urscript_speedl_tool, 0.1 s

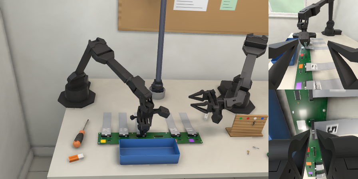R 81 762 883, 0 100 0, -8 0 100, 14. L 297 602 925, -99 10 6, 6 2 100, 66. Camera 795, 3 51 86, 100 -6 0

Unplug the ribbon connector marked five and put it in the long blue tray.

speedl(in_tool([-0.003, -0.003, 0.008, 0.03, -0.02, -0.01]), a=5) # right
rq_move(201) # right
speedl(in_tool([0.000, 0.000, 0.000, 0.00, 0.00, 0.00]), a=5) # left
rq_move(0) # left
